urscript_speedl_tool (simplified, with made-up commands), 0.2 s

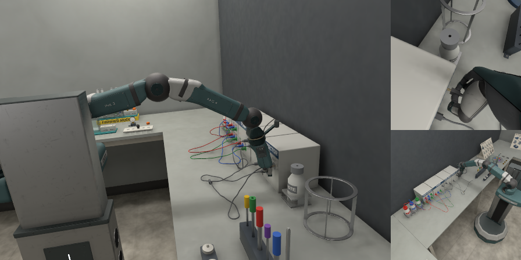R 253 493 990, 25 75 61, 1 63 -78, 1, tips 18 37 106, 18 60 107, 6 46 62. Base. Camera 588, -2 30 95, 100 8 0

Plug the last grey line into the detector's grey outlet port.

speedl(in_tool([0.005, -0.002, 0.001, 0.00, 0.02, 0.00]), a=5)
rq_move(255)
set_thumb([0.000, 0.000, 0.000])
set_index([0.000, 0.000, 0.000])
set_middle([0.000, 0.000, 0.000])
set_base([0.000, 0.000, 0.00])
